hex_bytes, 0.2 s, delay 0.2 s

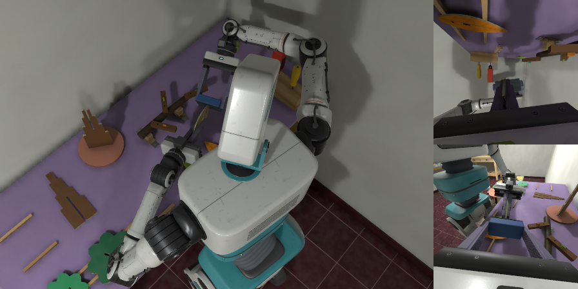R -2 1242 872, -29 53 -80, -88 18 44, 89. L -29 1264 799, 46 18 87, -88 18 43, 3. Base. Camera 1422, 1 87 49, 100 -2 0

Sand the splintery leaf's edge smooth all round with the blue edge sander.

8CE7F87CE8188057F962280480D8018167E680DFF3800800800
